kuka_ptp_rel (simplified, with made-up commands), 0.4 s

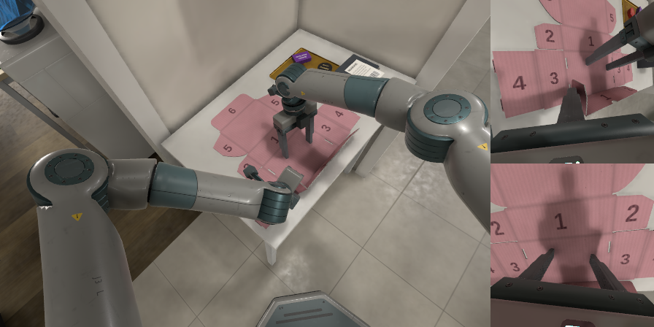R joints 85 1 -110 44 -75 84 -164, 715 -50 817, -18 -9 -98, 43 -90 0, 90. L joints 93 24 -119 123 -141 59 -18, 570 15 848, 46 -28 -84, 55 -65 52, 0. Torso joints 696. Base. Camera 288 115 1539, 48 2 -88, -14 -99 -10

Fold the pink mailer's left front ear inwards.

R: PTP_REL {A1 0.04, A2 0.04, A3 0.01, A4 0.07, A5 0.02, A6 0.02, A7 0.02}
R: GRIP(90.6)
L: PTP_REL {A1 -2.82, A2 -2.51, A3 2.06, A4 -4.68, A5 -1.87, A6 -3.42, A7 -0.49}
SET_base({forward 0.1, left 0.0, turn_left 0.05})
